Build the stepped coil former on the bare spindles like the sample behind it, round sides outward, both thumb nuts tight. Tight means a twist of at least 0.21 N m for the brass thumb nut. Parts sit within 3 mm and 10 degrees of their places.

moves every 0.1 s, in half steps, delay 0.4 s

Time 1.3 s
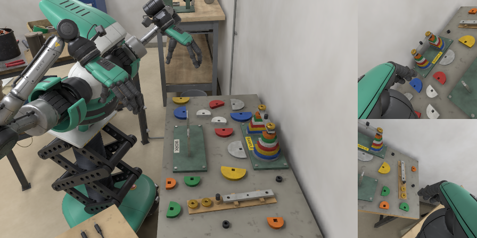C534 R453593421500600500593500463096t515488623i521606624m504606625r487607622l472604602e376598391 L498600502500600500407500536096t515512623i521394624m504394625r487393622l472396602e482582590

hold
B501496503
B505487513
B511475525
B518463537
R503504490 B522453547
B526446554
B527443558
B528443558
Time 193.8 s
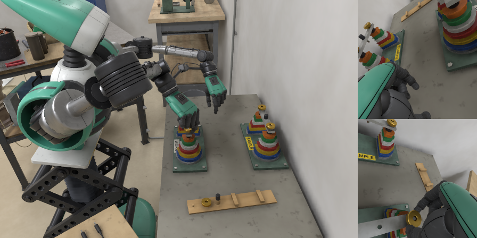C534 R499637448500600500573500432013t516527624i515565626m507545563r490543556l478542551e467559385 L527659515500600500464500593028t515483624i515423626m506457574r490460566l478461559e450612580

R500500498500440500500t500498500i500501500e482498454
R500500500500412500500t500498500i500502500
R500498500500394500500t499492499i500509499m500500502r500499502l500499501e461514405
R500498500500386500500t499493500m500498507r500498506l501498505
R500498502502384500500t499497500i500505500m500498507r500499504l500498504e446542390
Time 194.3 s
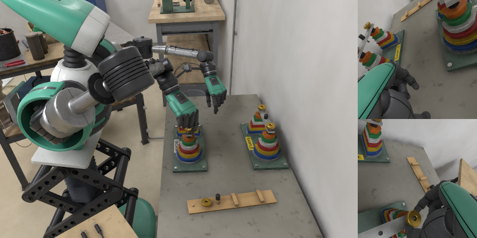C534 R499637448500600499571500429016t517525625i515567626m507545563r490543556l478542551e468558389 L527659514500600500464500593028t515483624i515423626m506457574r490460566l478461559e450612580

R498500502502386500500i500501500m499499507r500498506l501498506
R498498500502390500500m499500505r500499505
R500498500502400500500l501499504
R502498500502410500500m500500502e479538465
R502498502502414500500r500500501
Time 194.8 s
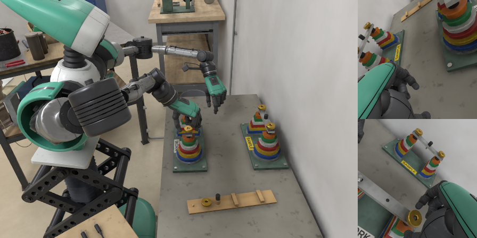C534 R499637448500600499598500517026t516518624i515575626m507543570r490542560l478540555e458563366 L527659514500600500464500593028t515483624i515423626m506457574r490460566l478461559e450612580

R500496502502416500500i500499500e510554486
R500498500502414500500e527578492
R502500498502402500500r500500501e540578509
R500502498500392500500
R500498502500386500500
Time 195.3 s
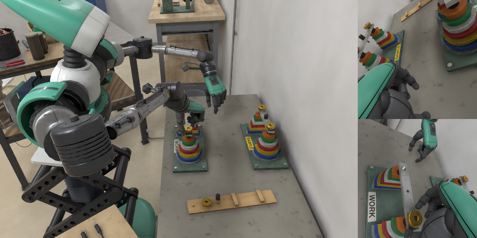C534 R499637449500600499558501582025t515519624i515575625m506543574r490541565l479539559e451575353 L527659514500600500464500593028t515483624i515423626m506457574r490460566l478461559e450612580

R498500502500386500500e568518567
R498500502500386500500
R500500500500386500500e562506584
R500500498498384500500e555498587
R500498498498386498500t499503500i500497500e547484590
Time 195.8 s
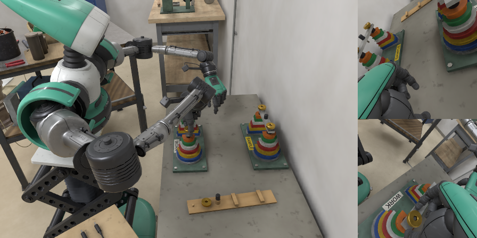C534 R499636448500600500463500593024t515519624i515574625m506543574r490541566l479539559e462590358 L527659514500600500464500593028t515483624i515423626m506457574r490460566l478461559e450612580

R500500500498386498500t499505500i500495500
R500500500498390498500t500505500i500495500e525466577
R500500498496410499500t500505500i500495500e513448563
R502498498496436499500t500504500i500495500e502448542
R500498498498466498500t500499500i500495500
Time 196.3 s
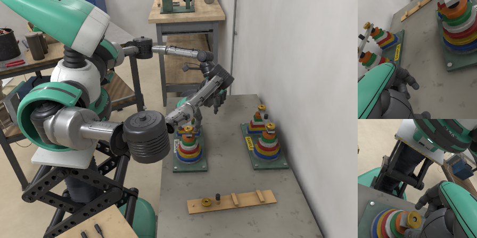C534 R499636448500600502404499526024t515520624i515574625m506543574r490541566l479539559e476591378 L527659514500600500464500593028t515483624i515423626m506457574r490460566l478461559e450612580

Ri500495500
R500500498t500502500i500499500
Rt500512497i501491497m500500499r500500499l500501499
Rt502521495i503483494m500500497r500500497l500500498
Rt502524493i504477492l501500497
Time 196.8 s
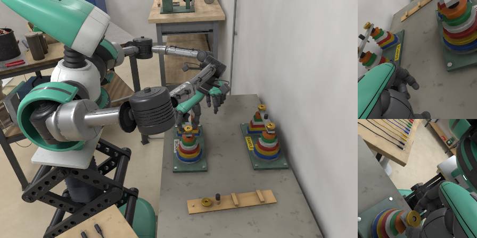C534 R499636448499600500409499458016t515523625i515567626m506543574r490541566l479539559e479583392 L527659515500600500464500593028t515483624i515423626m506457574r490460566l478461559e450612580

R500498500500514500500t503531489i505470488m500500497r500500497l501501497
R500498498500536500500t503532488i505469486m500500497r500500497l501501497e496498484
R500498498500566500500t504533487i505468485m500500497r500500497
R500498500502592498500m500500497r500500497l500500498e480498442
R500498500502608500500t508533487i505469486m500500497r500500497l500500498
R500498500502614500500e462496418
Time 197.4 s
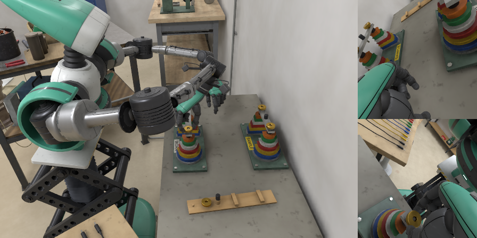C534 R499636448500600500409500459013t515526624i516565625m506543571r490541564l479539557e479583392 L527659515500600500464500593028t515483624i515423626m506457574r490460566l478461559e450612580

R502498500502614500500m500500497r500501497l500501498
R502498500502614500500e444488415
R502498500502614500500
R502498498502614498500i506469486m500501498r499501499l500501499e432476431
R502498498502612498500
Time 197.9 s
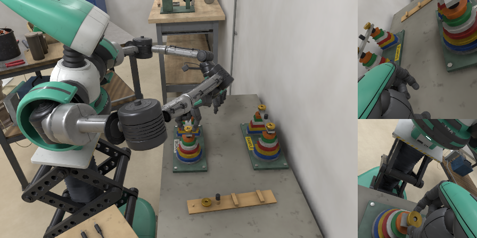C534 R499636448500600500408500540012t513527624i515564625m506543566r490540559l479540553e474583377 L527659514500600500464500593028t515483624i515423626m506457574r490460566l478461559e450612580

R502498498502608498500
R502498498502600498500e446454477
R502498498500586498500
R500498498500576498500e467434513
R500498498500574500500e478444517
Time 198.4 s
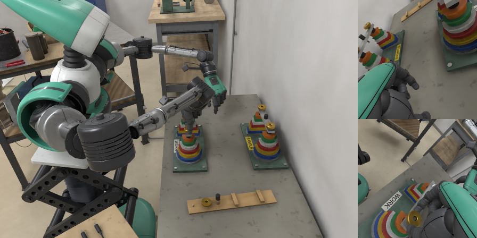C534 R499636449500600500486500599012t515527624i515565625m506544563r490542557l478541551e458578358 L527659515500600500464500593028t515483624i515423626m506457574r490460566l478461559e450612580

R500498498500574500500e494470515
R500500498500574500500e512496512
R500500498498582500500e531510518
R500500498498596500500
R500500500500610500500
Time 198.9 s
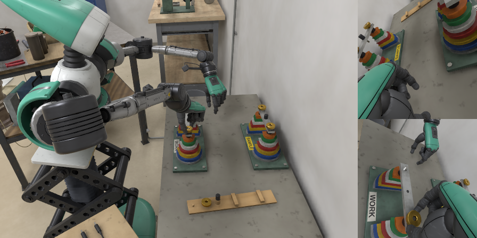C534 R499637449500600500559500581012t515527624i515565625m506544563r490542556l478542551e448565357 L527659515500600500464500593028t515483624i515423626m506457574r490460566l478461559e450612580

R498498500500614498500e548450600
R500500500498616500500
R500500498498616500500e544468613
R500498498500606500500
R498498498500580500500
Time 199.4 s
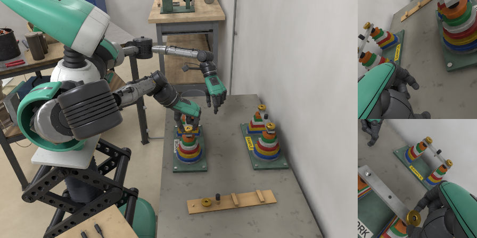C534 R499637448500600500597500524012t515527624i515565625m506544563r490542556l478542551e456561365 L527659514500600500464500593028t515483624i515423626m506457574r490460566l478461559e450612580

R498500498500552500500t506520494i503480493
R500500498500530500500t502503499i500496499e506496525
R500498498500506500500t502499500i500501500
R498498498500474500500t502499500i499502500
R500500498500444500500t502499500i500502500
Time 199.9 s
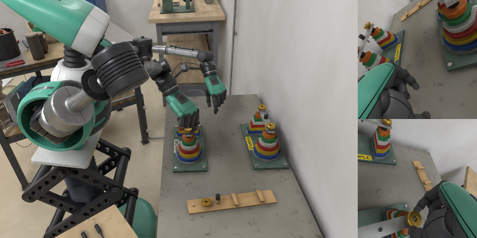C534 R499637448500600500570500429012t511528624i516565625m506544563r490542556l478542551e465555390 L527659515500600500464500593028t515483624i515423626m506457574r490460566l478461559e450612580

R500500500500416502500t501498500i500502500
R500500500500398502500t501493500i500507500m500499503r500500502l500499502e465514410
R500498500500392500500t502492500i499508500m500499507r501497503l500499503
R500498500508394499500t502495500m500499509r500499506l501497504
R499500496529404502500r500499504l501499505e436574372
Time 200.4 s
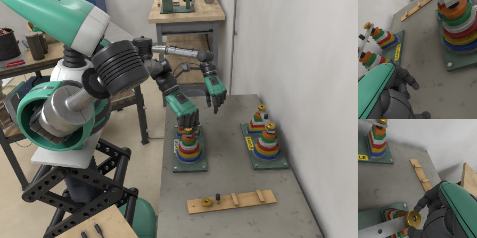C534 R499637448500600500575500434016t512525624i515567625m506544563r490542556l478542551e465555388 L527659515500600500464500593028t515483624i515423626m506457574r490460566l478461559e450612580

R501502492546418510500t501501500m500500505r500500503
R503500492555436517500r500500502l500500503
R507500493558450524500r500500502e463606435
R511502494557456530500r500500502l500500502e484612458 Le500500500
R513506492555458535500r500500502e505606481
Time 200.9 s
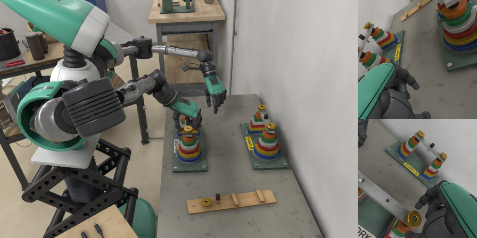C534 R499637448497600506598502518026t514518624i515575625m506543571r490540562l479539555e454565361 L527659515500600500464500593028t515483624i515423626m506457574r490460566l478461559e450612580

R513506492552456539500r500500502e529584506
R514508498545446544500
R513504506539432545500e595572572
R510502513525414535500e612584610
R504500518510402517500e615564642
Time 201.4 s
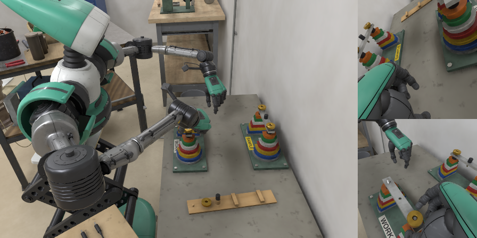C534 R499637448468586540580502560026t515518624i515576625m506543574r490540564l478539559e447591346 L527659514500600500464500593028t515483624i515423626m506457574r490460566l478461559e450612580

R500500516501408504500e597528644
R498500514498424500500e568500624
R497498506498452500500
hold
hold
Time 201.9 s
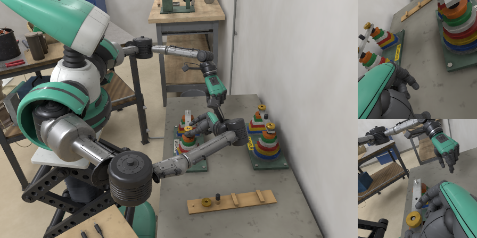C534 R501637448417553518521499598026t515518624i515576625m506543574r490540566l478540559e469609367 L528659514500600500464500593028t515483624i515423626m506457574r490460566l478461559e450612580

R500500498
Ri500499500
Rt500504500i500495500
R500502500
R500502498i500495500
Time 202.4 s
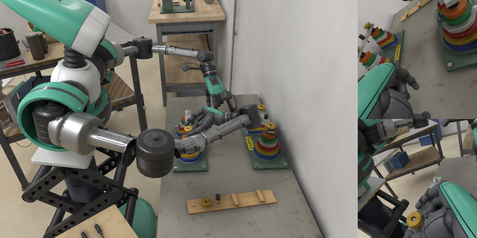C534 R500637448416553487485499599026t515518624i515576625m506543574r490540566l478540559e478609385 L527659514500600500464500593028t515483624i515423626m506457574r490460566l478461559e450612580

R500502498500502500500t500503501i500494500
R500500498500504500500t500503500
R500500500500504500500t500504500i500494500
R500500500500504500500t500505500i500496500
R500500500500504500500t500501500i500499499
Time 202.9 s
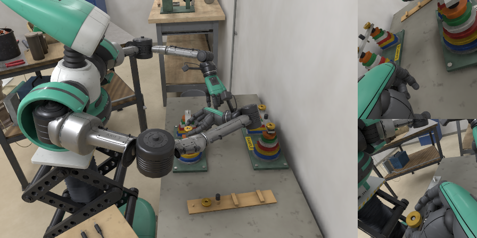C534 R501637448416553487485500599020t515522624i515571625m506543574r490540566l478540559e479609385 L527659514500600500464500593028t515483624i515423626m506457574r490460566l478461559e450612580

R500500498t501509498i501490497r500500499
R500500498500502498500t502521493i503478492m500500497r500500497l501500498
R499498496500518498500t502523493i504476492
R501498492500542500500t501514496i502483495m500500497r500500497l501500497
R501500490500558502500t502518495i503481494m500500497r500500497
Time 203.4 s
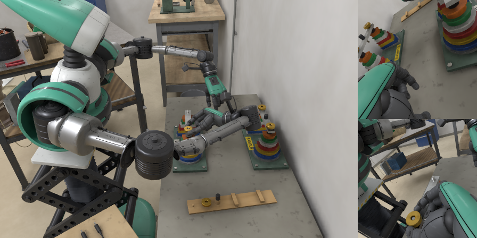C534 R501637448416553490488500599015t515525625i515567626m507543574r490540566l478540559e478610383 L527659514500600500464500593028t515483624i515423626m506457574r490460566l478461559e450612580

R498500488500564500500t502521493i503478492m500500497l501500498e434516404
R496500488500564500500t504524492i505475490m500500497r500500497l500500498e427512407
R497500490500564500500t504527490i505472488m500500497l500500498e421502414
R497500490500564500500t505530489i505468486m500500497r500501497l500500498e418492420
R493498493502564500500i502468485m500500497r500501497l500501498e413486429
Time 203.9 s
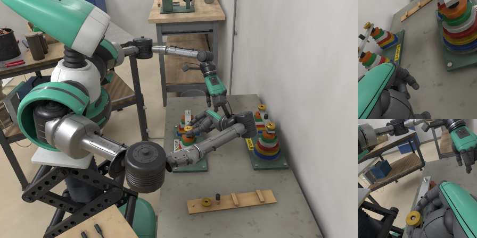C534 R501637448416553511513500599012t514527624i515565625m507543570r490540562l479540557e472611371 L527659514500600500464500593028t515483624i515423626m506457574r490460566l478461559e450612580

R491500493502564500500t507530488m500500497l500501498
R491500493500564500500m500501498r500501498l500501498
R491502493500562500500
R491502495500562500500
R494500497502546500500t509530489i505469486m500501499r499502499l500501499
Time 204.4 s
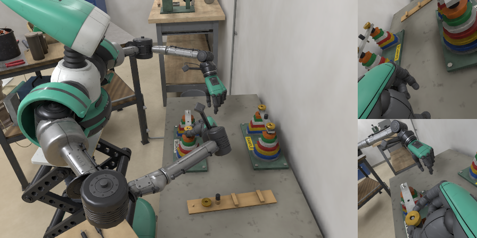C534 R501637447435553554564500577011t513527624i516565625m507543565r490541558l479540553e452610350 L527659514500600500464500593028t515483624i515423626m506457574r490460566l478461559e450612580

hold
hold
hold
R497500506500498500500t507527490i505473488
R499500506500496500500t503513497i502487496
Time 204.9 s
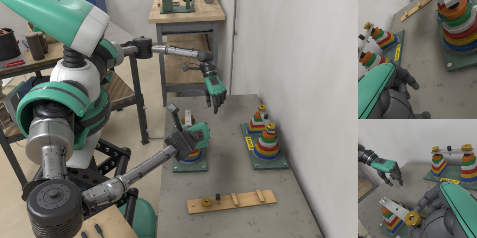C534 R500637446470553579594500535011t513528623i515564625m507544563r490542556l478541551e433605339 L527659514500600500464500593028t515483624i515423626m506457574r490460566l478461559e450612580

R499498506500492500500t500499500i499500500
R499498508498488500500t500499500i499501500
R501502508498476500500t500499500i500502500
R505502507498458500500t501499500i500502500
R509502509500436500500t501497500i500503500e582524541
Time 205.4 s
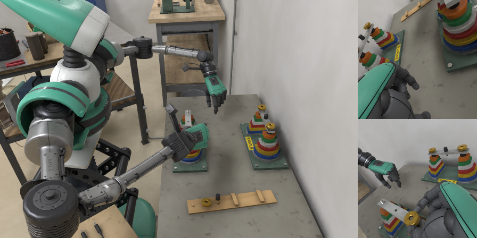C534 R500637446471553580594500534012t513528623i516564625m507545562r490543556l478542551e433605339 L527659514500600500464500593028t515483624i515423626m506457574r490460566l478461559e450612580

R510498511500418500500t501492500i500508500m500499505r500498504l501498504e610526564
R510496513502408500500t501492500i500507500m500499506r500499504l500499503e623524588
R508498513500406500500t501495501m500500506r500498507l501498506e622518608
R504498516500406500500t501499501m500500506e612506626
R500498514498410500500t501504500i500497500m499500506r500499506l501499505e598498636
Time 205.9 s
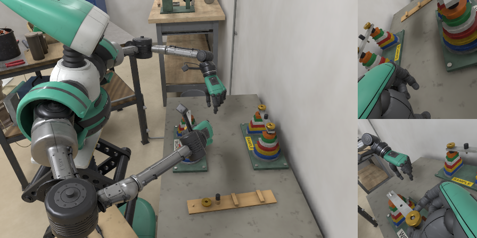C534 R500638447449554567580501560017t513524624i515568625m507545562r490543556l478542551e443609344 L527659514500600500464500593028t515483624i515423626m506457574r490460566l478461559e450612580

R498498512498426500500t501507500i500495500e571494619
R497500508498446498500e545492591
R499502504498470500500i500495500m500500501e521496552
R500498500500492500500t500503500i500495500
R500500498500502500500t500504500i500495500
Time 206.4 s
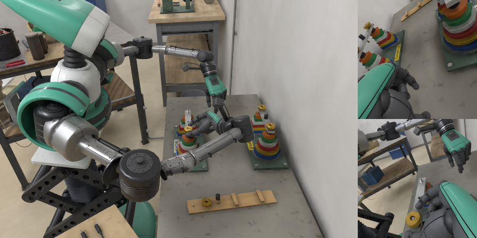C534 R501637448416553509510499599026t514518624i515575625m507544572r490540564l479539558e472612373 L527659514500600500464500593028t515483624i515423626m506457574r490460566l478461559e450612580

R500500498500504498500t500504500i500495500
R498500500500504498500t500499500i500495500
R498500500500504500500t500506498i501493498
Rt502519494i503481493m500500497r500500497l500500498
R500500498500506500500t503532489i505472488
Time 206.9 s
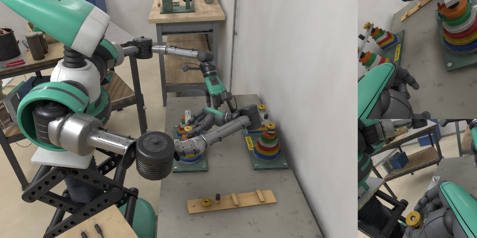C534 R501637448416553489486499599016t515525624i515568625m506544574r490540566l479539559e478611384 L527659514500600500464500593028t515483624i515423626m506457574r490460566l478461559e450612580

R501498496500520500500t503533487i505470487m500500497r500500497l501500497
R501498492500538500500t504533487m500500497r500500497l501501497
R501500492500548500500i506470487m500500497
R501500492500550500500i505469486m500500497r500500497l501501498e453500422
R499500494500550500500t506530488m500500497r500501497l500500498e449496424
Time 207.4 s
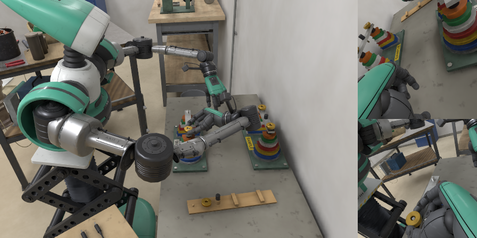C534 R501637448416553491489500599013t515526624i515564625m506544572r490540564l478539558e477612383 L527659514500600500464500593028t515483624i515423626m506457574r490460566l478461559e450612580

R495500495500548502500
R491500495502548500500m500500497r500501497l500500498
R490500497502546500500
R486500502500530500500t507529489m500500497r500501498l500501498
hold
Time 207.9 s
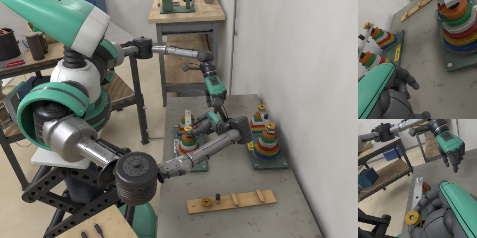C534 R501637447418554520523500597010t513529623i515565625m506544568r490540560l479540555e467612365 L527659514500600500464500593028t515483624i515423626m506457574r490460566l478461559e450612580

hold
Rt509528489m500501499r500501499l500501499
R489502508t510533485i507468483
R498502500t511538481i508463479
R509502495t508530487i506470486
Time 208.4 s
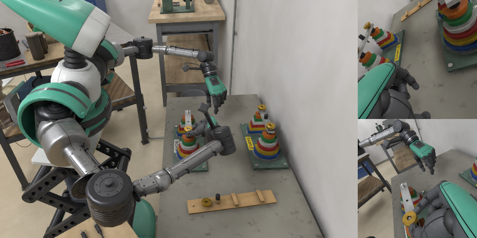C534 R502637446430554547556500583007t512531623i515562624m506544564r490542557l478541552e456611353 L528659514500600500464500593028t515483624i515423626m506457574r490460566l478461559e450612580

R508500497502494502500t501507498i501493498
R508500497502494500500t498493501i499505501
R498500502500492500500t497484504i498514503m500499503r500499502l500499502
R495500505500488500500t499480503i498519503m500497504r500497503
R495500511500472500500t501485502i499515502m500499507r500498506l501498506e535496535
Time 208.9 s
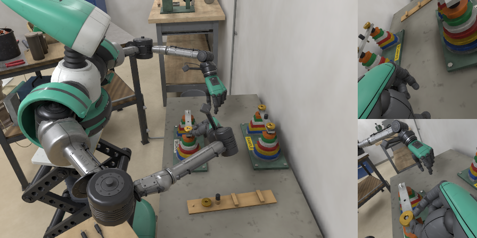C534 R503637446430554547556500583000t514537621i516558623m506545563r490543556l478542551e457612354 L528659514500600500464500593028t515483624i515423626m506457574r490460566l478461559e450612580

R500500516500454500500m500500504r500499504l501499503e562496566
R503498524500426500500t501496501m500500506r500500503l501498504e591496617
R502500528498406500500m500500505r500500502l501499503e599494658
R493498525498414500500r500500502
R482498517500434500500t501500500m500501502r500500502l500500502
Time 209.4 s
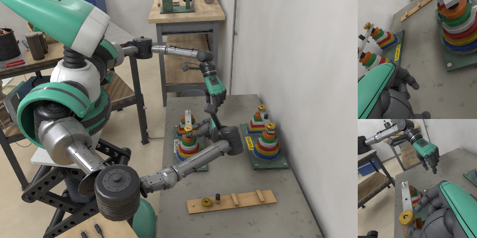C534 R504637446425553539546500589019t513523623i515571625m506542567r490540559l478541553e461612358 L527659514500600500464500593028t515483624i515423626m506457574r490460566l478461559e450612580

R478498503500464498500i500501500r500500502
R481498497500486498500r500500502l500500501
Rr500500502
hold
R500500502
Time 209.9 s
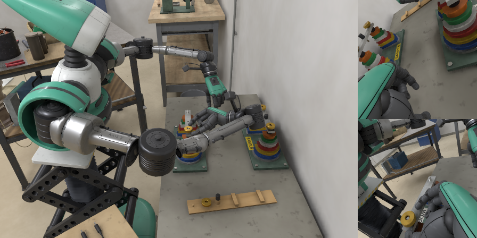C534 R503637449417553484481500598025t514519624i515575625m506543574r490540564l479539558e480611389 L528659515500600500464500593028t515483624i515423626m506457574r490460566l478461559e450612580

hold
Rt500502500i500497500
R498500498500504500500t500505500i500495500
R498500498500508500500i500495500
R500500498500508500500t500504500i500495500
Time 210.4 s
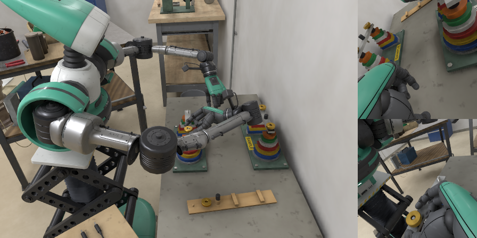C534 R501637448418554479475500597025t515519624i515575625m506544574r490540566l479539559e480611390 L527659514500600500464500593028t515483624i515423626m506457574r490460566l478461559e450612580

R500498500500506500500t500504500i500495500
R500498500500506500500i500494500
Rt500501500i500494500
R500500500500504500500t500499500i500494500
Rt501508498i501491497
